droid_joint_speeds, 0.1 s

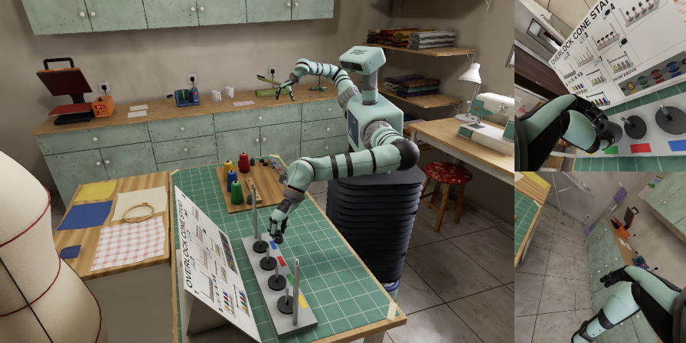R joints 140 116 -107 128 -130 103 -150, 400 -399 1142, 0 0 -100, 91 -42 0, 81, tips 13 -10 103, 18 89 104, 3 90 105. L joints 34 106 -35 91 92 -70 82, 468 614 1006, 0 0 -100, -65 -76 0, 19, tips 13 -24 104, 20 -57 106, 5 -55 105. Torso joints 230. Base. Camera 488 1316 1607, 5 -88 -48, -100 -3 -4

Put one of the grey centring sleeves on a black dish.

[0.00, 0.00, 0.00, 0.00, 0.00, 0.00, 0.00, 0.00, 0.000, 0.000, 0.000, 0.000, 0.000, 0.000, 0.000, 0.000, 0.000, 0.04, -0.22, 0.01, -0.93, 0.17, 0.11, -0.80, 0.95, 0.000, 0.000, 0.000, 0.000, 0.000, 0.000, 0.000, 0.000, 0.000, 0.000, 0.000, 0.000, 0.00]
